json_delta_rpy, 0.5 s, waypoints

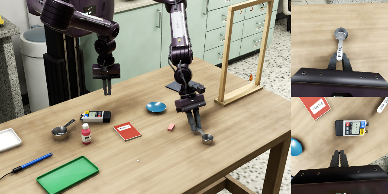R 294 -101 92, 0 0 -100, -70 -71 0, 5. L 669 11 27, 47 -17 -87, -34 -94 0, 16. Base. Camera 1375 -1123 922, -56 66 -50, 76 65 1

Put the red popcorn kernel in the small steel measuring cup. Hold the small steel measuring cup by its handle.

{"right": {"position": {"x": 119.9, "y": -10.3, "z": -0.8}, "rotation": {"roll": 0.3, "pitch": 0.1, "yaw": -5.0}}, "left": {"position": {"x": -0.1, "y": 0.0, "z": 14.0}, "grip": 0.08}, "base": {"forward": -0.2, "left": 0.2, "turn_left": 0.0}}
